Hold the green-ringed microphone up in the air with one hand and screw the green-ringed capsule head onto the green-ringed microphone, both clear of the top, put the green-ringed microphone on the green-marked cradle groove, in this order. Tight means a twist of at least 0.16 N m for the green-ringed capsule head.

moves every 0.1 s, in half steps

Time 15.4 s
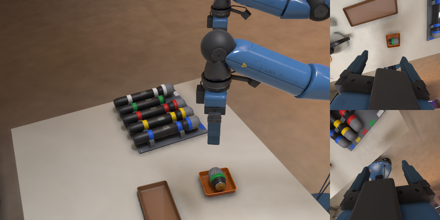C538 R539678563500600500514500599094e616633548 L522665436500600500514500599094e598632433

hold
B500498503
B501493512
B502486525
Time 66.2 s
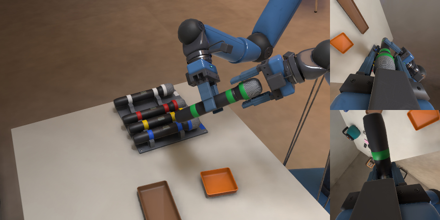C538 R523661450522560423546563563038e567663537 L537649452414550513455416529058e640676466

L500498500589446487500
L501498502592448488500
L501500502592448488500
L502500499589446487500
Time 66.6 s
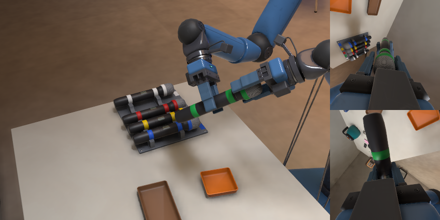C538 R523661450522560423546563563038e567663537 L537649452414550513451428451058e640676466

L502500499589446487500
L501498502592448488500
L501498502586452488478
L500498500557466491500
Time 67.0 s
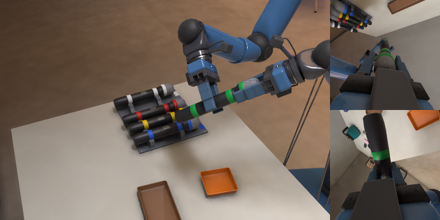C538 R523661450522560423546563563038e567663537 L537649452414550513476483405058e640676466

L500500500526484496500
L503500501508494499500
hold
L501498502500500500500
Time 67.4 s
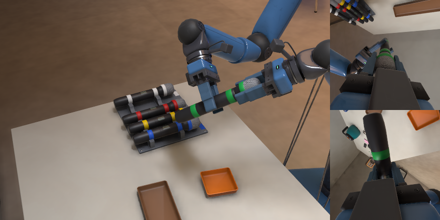C538 R523661450522560423546563563038e567663537 L537649452414550512483495402047e640676466

hold
hold
hold
L502498499464522506500
L502498499425544512500
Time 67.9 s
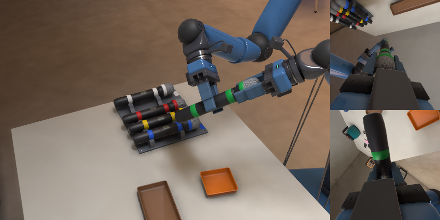C538 R523661450522560423546563563038e567663537 L537649452414550512472476407047e640676466

L503498501411552513500
L501498502411552513500
L501498502411552513500
L500498500411552513500
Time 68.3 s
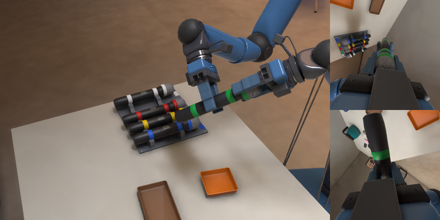C538 R523661450522560423546563563038e567663537 L537649452414550512450424459047e640676466

L502498499411552513500
L502498499411552513500
L503498501411552513500
L501498502411552513500
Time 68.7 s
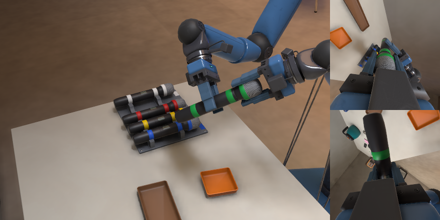C538 R523661450522560423546563563038e567663537 L537649452414550512457417536047e640676466

L501498502411552513500
L500498500411552513500
L502498499411552513500
L502498499411552513500
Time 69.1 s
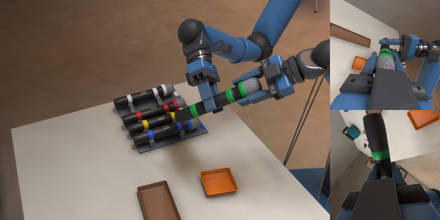C538 R523661450522560423546563562038e567663537 L537649452414550513490460591047e640676466

L503498501411552513500
L501498502411552513500
L501498502411552513500
L501498502411552513500
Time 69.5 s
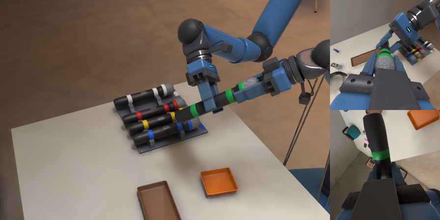C538 R523661450522560423546563563038e567663537 L537649452414550513529527592047e640676466

L500498500411552513500
L502498499411552513500
L502498499411552513500
L503498501411552515500
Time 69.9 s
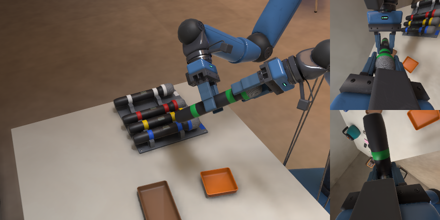C538 R523661450522560423546563563038e567663537 L537649452414550513551577538047e640676466

L501498502422546513500
L501498502433538511500
L501498502445532508500
L501498502455528507500
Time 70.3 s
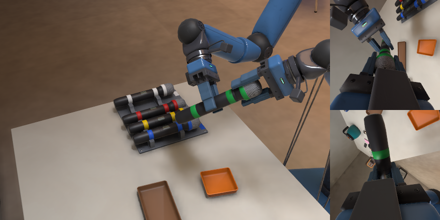C538 R523661450522560423546563562036e567663537 L537649451415551512549586489047e640676466

R502500499500500500490 L501498502468522506500
L501498502477516507500
L501496504487508505500
hold
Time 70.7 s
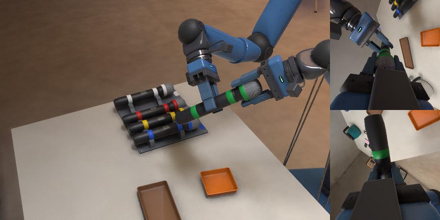C538 R523661450522559423546564562036e568663537 L537650451415551512545583468047e640676466

L501496502499502503500
hold
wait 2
L501496502489508504500
L500496504479514506500
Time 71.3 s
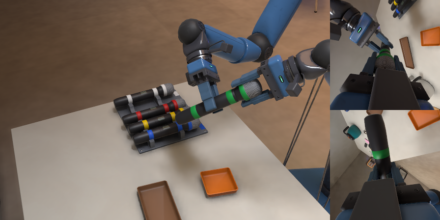C538 R523661450522559423546564562035e568663537 L537650451415551512545583467047e640676466

L500496504479514506500
L501496502483512505500
L501496502
hold
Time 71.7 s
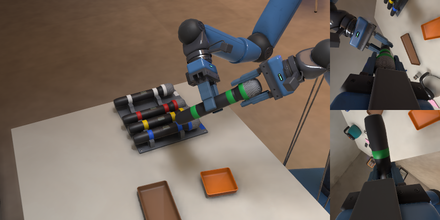C538 R523661450522559422546564561035e568663537 L537649451415551512540578452047e640676466

L501498502497504503500
hold
hold
L501496502499502503519
hold
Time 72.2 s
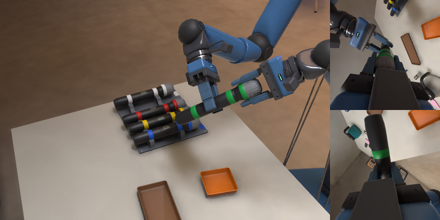C538 R523661450521559422546564561035e568663537 L537650451415551512539578451047e640676466

hold
hold
hold
hold
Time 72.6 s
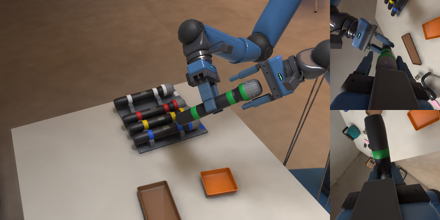C538 R523662450522560423546563563035e568663537 L537649452414550513538578451066e640676466

L504498500
L521490498
L539478495
L557466493
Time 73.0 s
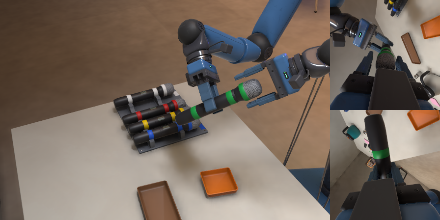C538 R523662450522560423546563562035e568663537 L541647451414550513538578451066e641676465

R500498504 L567460491
R485506527502500506500 L564462492
R468516555507500512500 L554468494
R452526581513498523500 L539476495
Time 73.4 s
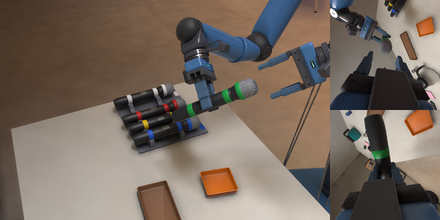C538 R520663455519563425543564564035e567664539 L555639449414550513538578451066e643677463

R442534598518494534500 L527484498
R436536606523492536500 L514490499
R436536606526490535500 L506496500
R439536608528488532500
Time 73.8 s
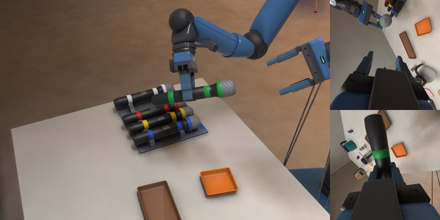C538 R506671478505577437522561576035e566665546 L559637449414550513538578451066e643677462

R439534608531486529500
R440534609531484524500
R440534609532480522500
R440536609535478518500
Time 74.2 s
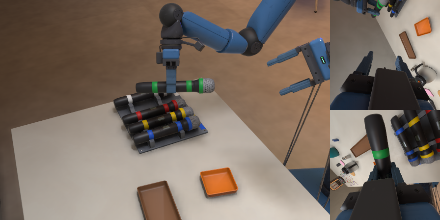C538 R494679499496588453503547588035e562664551 L559637448414550513538578451066e643677462

R440536609536478514500
R443540608534476510500
R445546605535474508500
R449556599536472503500
